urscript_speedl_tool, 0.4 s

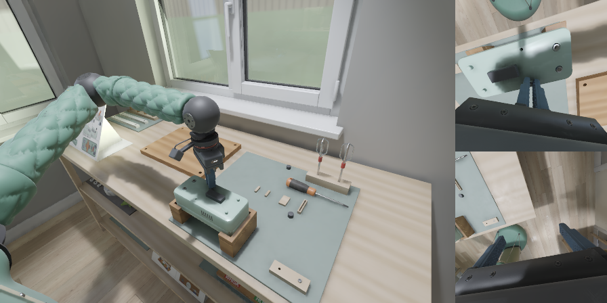R 308 236 126, 0 100 0, 74 0 -67, 110. L -78 414 488, -1 100 -1, -42 0 91, 8. Base. Camera 553, -4 54 84, 100 7 0

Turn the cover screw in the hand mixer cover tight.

speedl(in_tool([0.000, 0.000, 0.000, 0.00, 0.00, 0.00]), a=5) # right
rq_move(0) # right
speedl(in_tool([0.000, 0.001, 0.000, -0.02, -0.01, 1.54]), a=5) # left
rq_move(255) # left
set_base([0.000, 0.000, 0.000])
